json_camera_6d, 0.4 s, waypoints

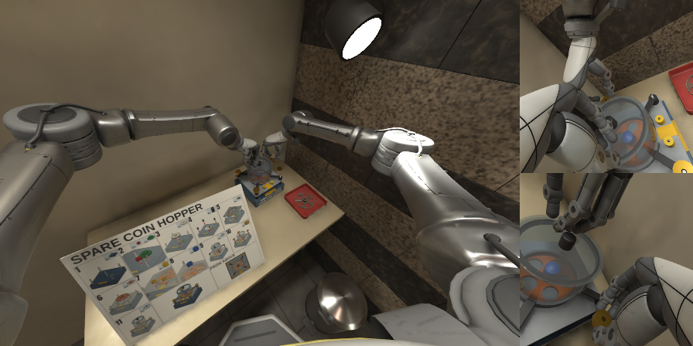R 55 -69 832, 0 72 70, -96 -20 20, 17, tips 16 34 134, 26 68 136, 6 67 135, -11 63 131. L -35 -32 719, -1 72 70, -58 56 -59, 10, tips 16 -37 135, 24 -63 135, 6 -64 136, -11 -64 132. Base. Head -10 44. Camera 647, 0 -72 -70
{"right": {"position": [0.055, -0.069, 0.832], "rotation": [-0.281, 0.671, -0.687, -0.960, -0.197, 0.201], "gripper": 0.017, "thumb": [0.016, 0.034, 0.134], "index": [0.026, 0.068, 0.136], "middle": [0.006, 0.067, 0.135], "ring": [-0.011, 0.063, 0.131]}, "left": {"position": [-0.035, -0.032, 0.719], "rotation": [0.812, 0.409, -0.417, -0.584, 0.562, -0.586], "gripper": 0.010, "thumb": [0.016, -0.037, 0.135], "index": [0.024, -0.063, 0.135], "middle": [0.006, -0.064, 0.136], "ring": [-0.011, -0.064, 0.132]}, "base": [0.000, 0.000, 0.000], "head": [-0.168, 0.768]}

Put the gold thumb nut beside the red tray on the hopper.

{"right": {"position": [0.007, -0.078, 0.833], "rotation": [-0.268, 0.676, -0.687, -0.963, -0.188, 0.192], "gripper": 0.003, "thumb": [0.018, 0.055, 0.127], "index": [0.024, 0.054, 0.131], "middle": [0.006, 0.061, 0.132], "ring": [-0.011, 0.063, 0.131]}, "left": {"position": [-0.035, -0.020, 0.730], "rotation": [0.812, 0.409, -0.416, -0.583, 0.563, -0.585], "gripper": 0.010, "thumb": [0.016, -0.037, 0.134], "index": [0.025, -0.063, 0.136], "middle": [0.006, -0.064, 0.136], "ring": [-0.011, -0.064, 0.132]}, "base": [0.000, 0.000, 0.001], "head": [-0.169, 0.770]}
